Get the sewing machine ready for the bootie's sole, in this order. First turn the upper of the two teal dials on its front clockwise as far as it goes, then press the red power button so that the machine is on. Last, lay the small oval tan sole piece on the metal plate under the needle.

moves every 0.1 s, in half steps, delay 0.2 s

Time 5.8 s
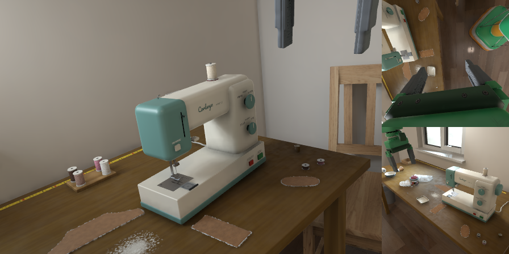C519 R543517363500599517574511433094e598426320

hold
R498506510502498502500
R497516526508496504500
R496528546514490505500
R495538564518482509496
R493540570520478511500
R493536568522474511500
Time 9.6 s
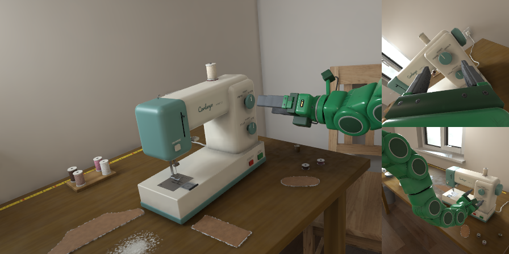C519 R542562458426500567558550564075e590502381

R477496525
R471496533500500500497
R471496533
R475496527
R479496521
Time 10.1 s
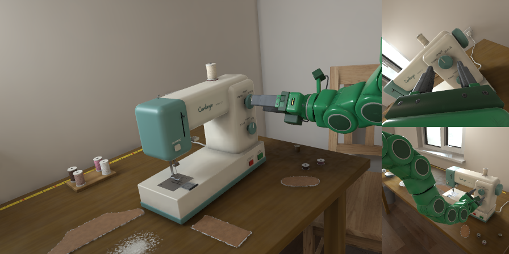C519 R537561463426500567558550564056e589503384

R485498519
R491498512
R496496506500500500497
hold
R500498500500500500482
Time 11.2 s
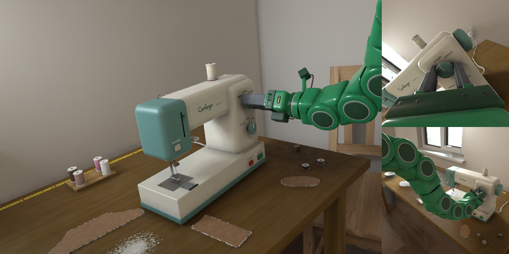C519 R531561468426500567558550564041e588504387

R500502502463500534500
R500502502448500546500e529484533
R502502502444500550500e534486537
R502500502448500548500e531490531
R502500502452500544500e529494527
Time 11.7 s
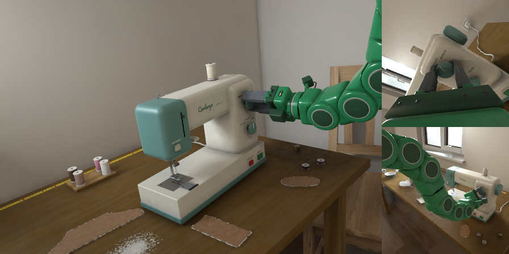C519 R531561468426499567535585539041e593501394

R502500502452500544500e531496525
R502502502459500536500e527498519
R502502502473500523500e519498513
R502502502481500515500
R502502502485502513500
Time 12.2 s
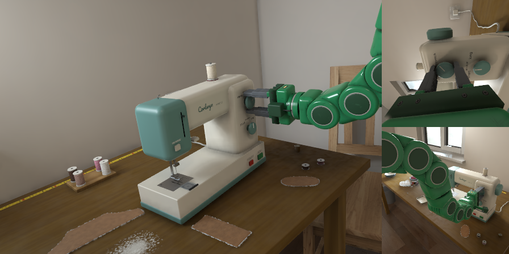C519 R531561468426499567503600504041e600501399

R502502502486502511500
R500500500502500500500
R500500500506498496500
hold
hold
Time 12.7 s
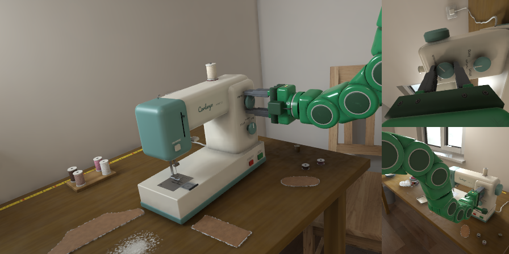C519 R531561468426500567499600500042e600500399

hold
R500500500500500500515
hold
hold
hold
R502500496
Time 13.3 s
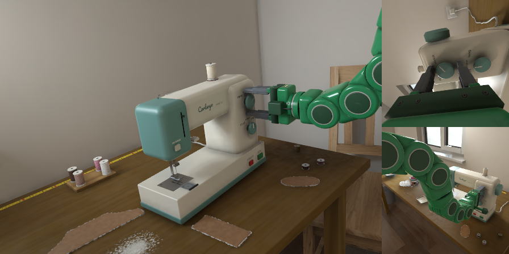C519 R531561468426500567499600500057e600500400

R513500485504498496500
R523502475506496490497
R527508471509494482500
R525516471513492475494
R513522479515488471500
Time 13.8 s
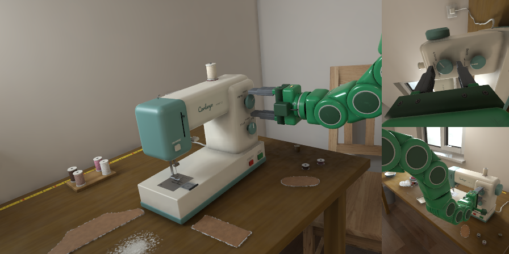C519 R534561465424502565504600503054e602499398

R503528488517488469495
R498534492517488467500
R498534492515488467494
R498532492515488469500e490502494
R498534492517488469495
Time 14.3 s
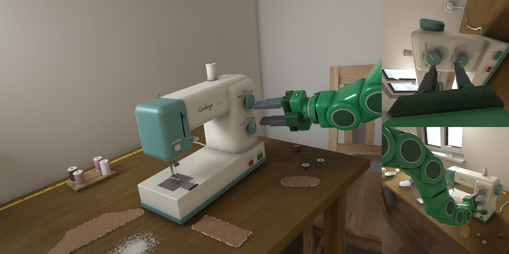C519 R537570460420516558533592521037e599498394

R500536492517490469500
R500536492515490469495
R500534492515488467500
R500534492515488467494
R500534492517488469500
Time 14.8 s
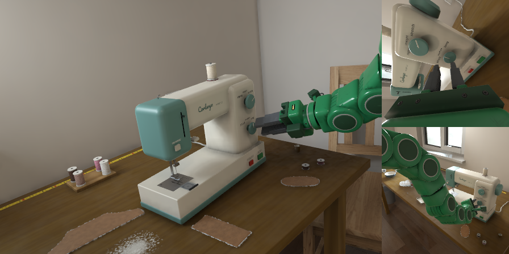C519 R536578459420528553552577537027e596500392

R500534494517488469495
R498534494515490469500
R500534494515490467495
R502534492517488467500
R504534492517488469497e481510481
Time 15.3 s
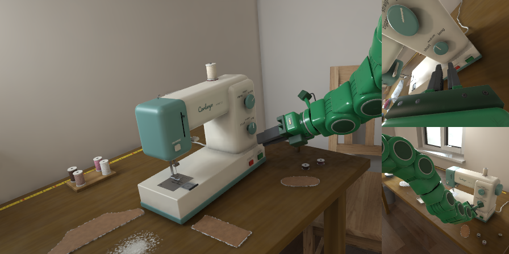C519 R536588457425543550566553554011e590502386

R502534494515490469500
R498534494515490469495
R498534496515490469500
R496534498515490473500e484514491
R494538506513492475500e488514508
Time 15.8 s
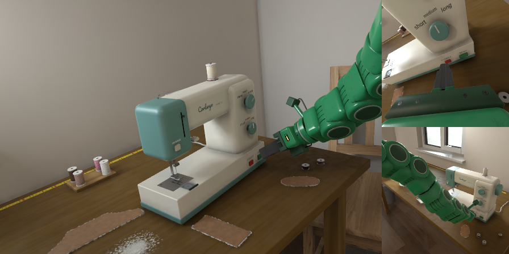C519 R536597455434556550570523567000e586506381

R488538510511492480500e493520512
R489530514509494484500
R488522510505496488500
R496514506
Re498500508
